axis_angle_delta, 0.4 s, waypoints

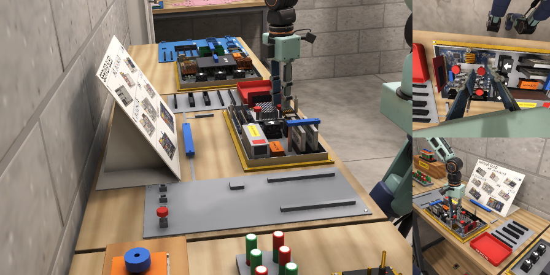R 333 -211 75, 0 -1 -100, -33 94 0, 34. Base. Camera 637 1000 511, -7 -92 -40, -99 10 -6

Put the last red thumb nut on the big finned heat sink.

position: 1.1 1.5 3.4; rotation: 0.00 0.01 1.00 4.8
base: 0.0 0.0 0.0
